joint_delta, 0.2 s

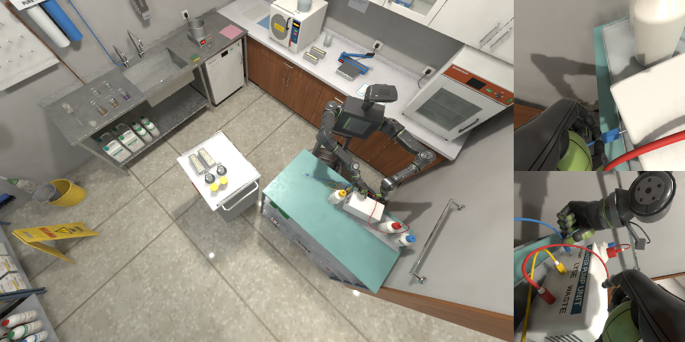R joints 101 2 -115 84 -147 29 -134, 566 168 139, 61 7 -79, 22 94 26, 71, tips 15 -12 123, 15 106 124, 6 43 74, -10 40 66, -21 39 60. L joints 101 53 -117 94 77 -79 138, 516 335 50, 14 -33 -93, 0 -94 34, 0, tips 16 -37 106, 19 -53 107, 7 -45 63, -10 -43 56, -22 -41 51. Torso joints 430. Base. Camera 1235 -371 1513, -38 -14 -91, -37 93 1

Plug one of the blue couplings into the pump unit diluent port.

R499500499498501498499499t500500500i500500500m500500500r500500500l500500500 L497490504484502503495500t503486492i502513492m500500500r500501500l500500500 B500500500
